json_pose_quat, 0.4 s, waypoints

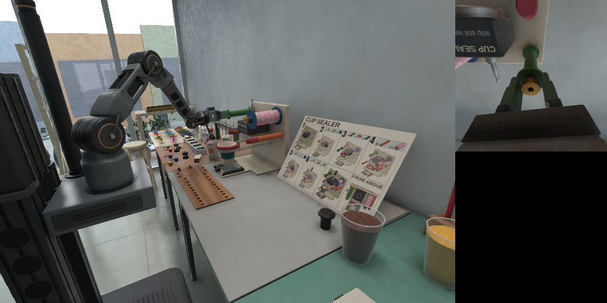R 620 277 275, 100 -2 0, 2 98 -20, 36. Base. Camera 151 -766 452, 39 87 -32, 90 -43 -7
{"arm": {"position": [0.620, 0.277, 0.275], "rotation": [0.704, -0.064, 0.703, -0.078], "gripper": 0.036}, "base": [0.000, 0.000, 0.000]}

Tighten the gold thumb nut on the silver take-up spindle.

{"arm": {"rotation": [0.625, -0.318, 0.632, -0.330]}}
